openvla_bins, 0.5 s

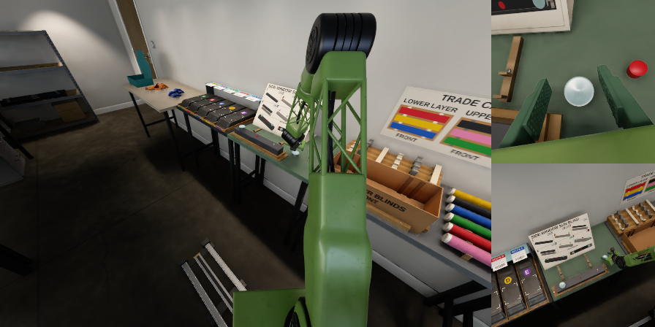R 329 -102 1072, 36 15 92, 86 32 -39, 64. Base. Camera 1558, 0 -77 -63

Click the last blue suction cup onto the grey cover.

128 130 129 128 129 129 156 128 128 128
